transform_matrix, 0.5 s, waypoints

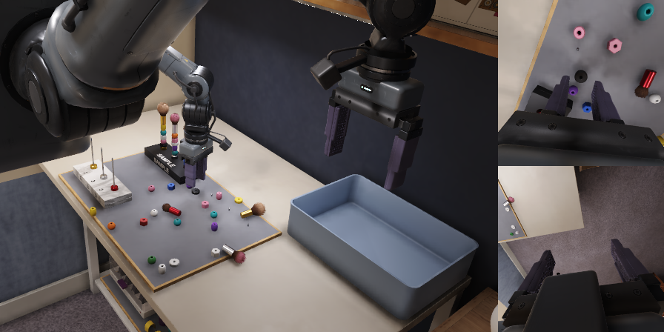R 344 -409 485, 0 0 -100, 0 -100 0, 94. L 523 253 59, 0 0 -100, -94 -34 0, 38. Base. Camera -151 -746 792, 57 66 -49, 78 -62 7
right matrix: 1.000 0.000 0.001 0.344 0.000 -1.000 0.000 -0.409 0.001 0.000 -1.000 0.485; gripper: 0.094
left matrix: 0.338 -0.941 -0.001 0.523 -0.941 -0.338 -0.001 0.253 0.001 0.001 -1.000 0.059; gripper: 0.038
base: 0.000 0.000 0.000

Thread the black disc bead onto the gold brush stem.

left matrix: 0.339 -0.941 -0.001 0.524 -0.941 -0.339 -0.001 0.252 0.001 0.002 -1.000 0.023
